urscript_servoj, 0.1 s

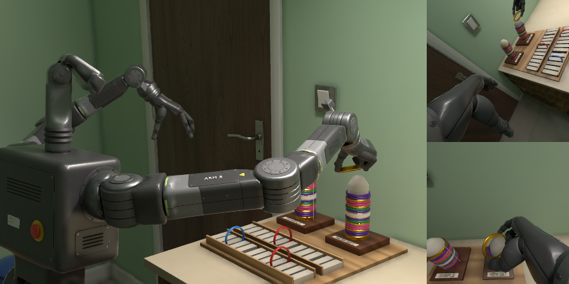R joints 104 54 -80 62 -95 55 -129, 701 -408 246, 31 49 -81, 85 -52 1, 42, tips 15 8 125, 15 85 125, 7 45 63, -10 43 56, -22 41 51. L joints 105 39 -66 84 91 -83 4, 566 154 295, 0 0 -100, -73 68 0, 96, tips 15 12 123, 21 -106 124, 4 -106 125, -13 -107 122, -28 -104 102. Torso joints 215. Base. Camera -743 -1186 691, 73 65 -22, 66 -75 -3
servoj([1.8090, 0.9441, -1.4018, 1.0785, -1.6633, 0.9637, -2.2495]) # right
rq_move(143) # right
set_thumb([0.015, 0.008, 0.125]) # right
set_index([0.015, 0.085, 0.125]) # right
set_middle([0.007, 0.045, 0.063]) # right
set_ring([-0.010, 0.043, 0.056]) # right
set_little([-0.022, 0.041, 0.051]) # right
servoj([1.8381, 0.6862, -1.1476, 1.4691, 1.5965, -1.4461, 0.0726]) # left
rq_move(0) # left
set_thumb([0.015, 0.012, 0.123]) # left
set_index([0.021, -0.106, 0.124]) # left
set_middle([0.004, -0.106, 0.125]) # left
set_ring([-0.013, -0.107, 0.122]) # left
set_little([-0.028, -0.104, 0.102]) # left
set_torso([0.215])
set_base([0.000, 0.000, 0.0000])

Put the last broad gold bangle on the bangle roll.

servoj([1.7609, 0.9127, -1.3539, 0.9534, -1.5758, 0.8978, -2.3159]) # right
rq_move(183) # right
set_thumb([0.016, 0.020, 0.123]) # right
set_index([0.016, 0.073, 0.124]) # right
set_ring([-0.011, 0.043, 0.056]) # right
set_little([-0.021, 0.041, 0.051]) # right
set_base([0.000, 0.000, 0.0002])
